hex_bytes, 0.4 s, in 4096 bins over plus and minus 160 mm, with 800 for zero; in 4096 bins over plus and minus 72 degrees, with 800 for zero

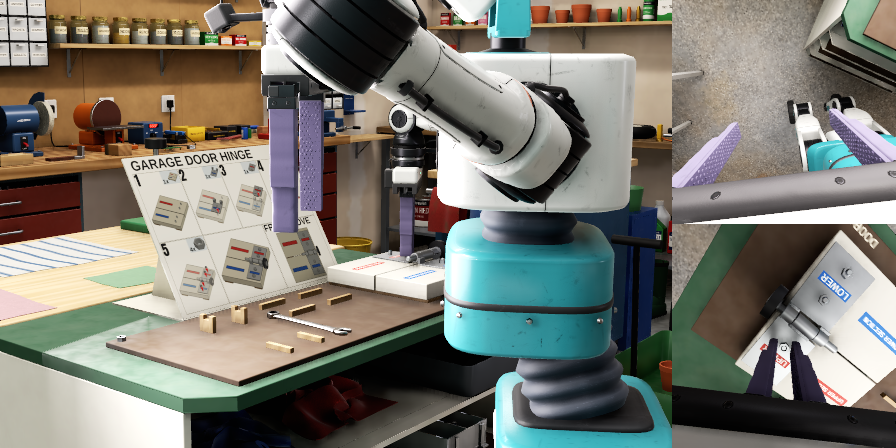R 140 372 1907, 0 100 0, -16 0 -99, 19. L -38 153 1000, 0 100 0, 16 0 99, 128. Base. Camera 437, 0 17 99, 100 0 0

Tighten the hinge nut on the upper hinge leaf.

8097FE7FE8017FD24FD9E800800800800800800000800800800
